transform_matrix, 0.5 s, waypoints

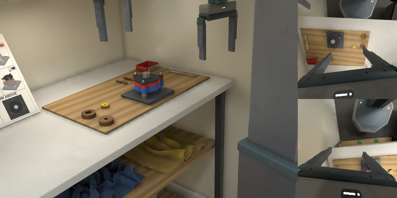R 415 -316 157, 0 0 -100, 0 100 0, 128. L 560 -10 259, 0 0 -100, -41 91 0, 128. Base. Camera -409 525 486, 77 -51 -39, -57 -82 -7
right matrix: -1.000 0.001 -0.002 0.415 0.001 1.000 0.000 -0.316 0.002 0.000 -1.000 0.157; gripper: 0.128
left matrix: -0.910 -0.414 0.000 0.560 -0.414 0.910 -0.002 -0.010 0.001 -0.002 -1.000 0.259; gripper: 0.128
base: 0.000 0.000 0.000

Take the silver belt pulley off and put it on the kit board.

right matrix: -1.000 0.001 -0.002 0.415 0.001 1.000 0.001 -0.317 0.002 0.001 -1.000 0.156
left matrix: -0.911 -0.413 0.000 0.561 -0.413 0.911 -0.001 -0.012 0.000 -0.001 -1.000 0.259
base: 0.014 -0.002 -0.171
